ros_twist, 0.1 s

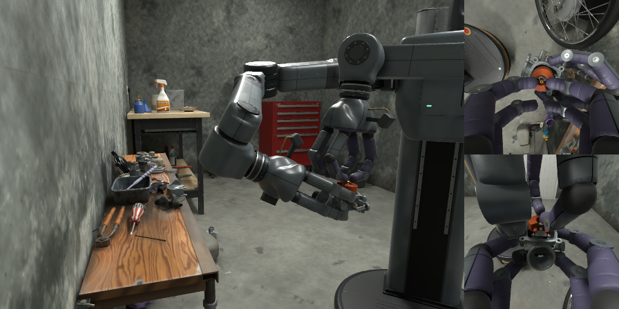R 527 -233 120, -55 71 -44, 77 64 8, 53, tips 22 -36 176, 22 36 175, -22 11 174, -22 -16 174. L 498 -232 158, 9 -9 -99, 84 -53 12, 12, tips 22 16 156, 22 -16 156, -22 -15 156, -22 15 155. Camera 1171 -130 337, -86 -47 -18, -48 88 0

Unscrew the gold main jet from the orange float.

right_twist: {linear: {x: 0.000, y: 0.000, z: 0.000}, angular: {x: 0.00, y: 0.00, z: 0.00}}
right_gripper: {position: 0.038}
right_thumb: {thumb_x: 0.000, thumb_y: 0.000, thumb_z: 0.000}
right_index: {index_x: 0.000, index_y: 0.000, index_z: 0.000}
right_middle: {middle_x: 0.000, middle_y: 0.000, middle_z: 0.000}
right_ring: {ring_x: 0.000, ring_y: -0.010, ring_z: 0.000}
left_twist: {linear: {x: -0.024, y: 0.035, z: -0.008}, angular: {x: 0.14, y: -0.20, z: -1.94}}
left_gripper: {position: 0.013}
left_thumb: {thumb_x: 0.000, thumb_y: 0.000, thumb_z: 0.000}
left_index: {index_x: 0.000, index_y: 0.000, index_z: 0.000}
left_middle: {middle_x: 0.000, middle_y: 0.000, middle_z: 0.000}
left_ring: {ring_x: 0.000, ring_y: 0.000, ring_z: 0.000}
